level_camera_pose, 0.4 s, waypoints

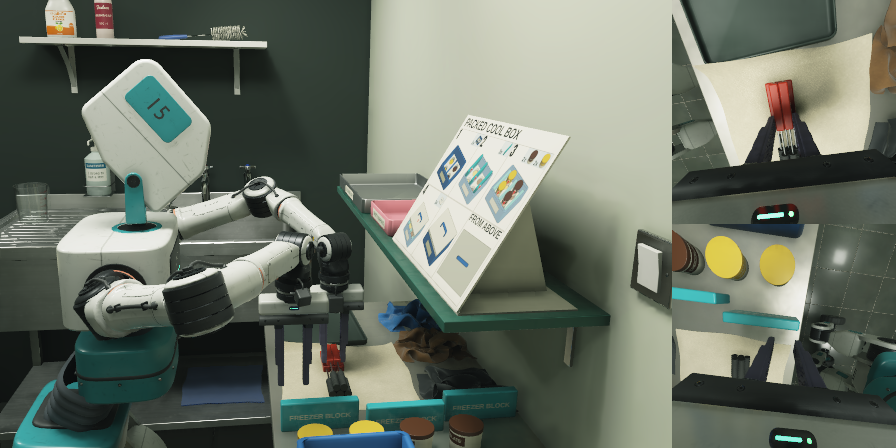R -74 581 1121, 0 100 0, -99 0 -12, 36. L 3 639 1338, 0 100 0, 99 0 12, 31. Base. Camera 673, 0 24 97, 100 -1 0
R481645530500600500401500488036 L501660584500600500599500512031 B500500500

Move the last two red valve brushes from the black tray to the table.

L501660584500600500599500512046
